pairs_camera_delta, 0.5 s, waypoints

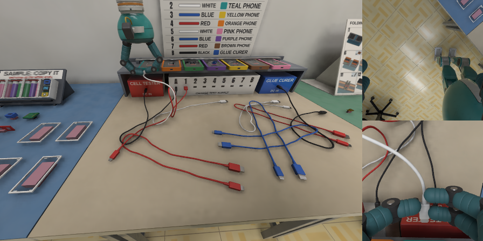R -116 -149 388, 2 77 64, -99 9 -7, 5, tips 0 -10 128, 12 10 130, -12 13 131. L -401 -84 -271, 0 78 63, 70 -45 56, 126, tips 0 75 145, 12 -74 147, -12 -74 147. Base. Head -46 39. Camera 254, 0 -78 -63

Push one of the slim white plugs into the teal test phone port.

R: position x=-5 y=-16 z=+37 rotation rx=+0.4 ry=-0.5 rz=-0.3 grip=-5 thumb thumb_x=+0 thumb_y=+14 thumb_z=-10 index index_x=+0 index_y=-11 index_z=-7 middle middle_x=+0 middle_y=-15 middle_z=-8 | L: position x=+0 y=+0 z=+0 | base forward=+0 left=+0 turn_left=+0.0 | head pan=+0.1 tilt=+0.0
